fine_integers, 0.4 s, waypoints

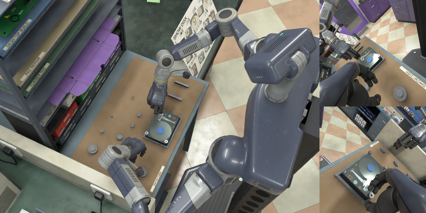R 426 -71 931, 0 0 -100, -19 98 0, 22, tips 15 28 124, 24 65 125, 6 66 125, -10 40 66, -21 39 60. L 403 202 984, 0 0 -100, 18 98 0, 24, tips 15 -27 124, 24 -66 125, 7 -66 125, -10 -40 66, -21 -39 60. Base. Camera 129 654 2359, 18 -45 -88, -91 -42 3
42565,-7114,93055,-3016,31230,-51,2184,1472,2843,12434,2370,6498,12527,604,6557,12513,-996,4017,6573,-2123,3902,5950,40302,20181,98435,-2837,-31259,-44,2400,1527,-2731,12400,2425,-6642,12518,657,-6620,12474,-980,-4019,6603,-2105,-3888,5978,0,0,0

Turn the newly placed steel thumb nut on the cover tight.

42520,-7016,92986,-15855,27111,-102,2222,1469,2854,12434,2375,6476,12520,603,6563,12510,-1002,4027,6576,-2079,3875,5967,40355,20242,98397,-2837,-31256,-39,2405,1563,-2673,12401,2422,-6634,12517,633,-6674,12471,-987,-4033,6519,-2079,-3880,5984,-3,16,1
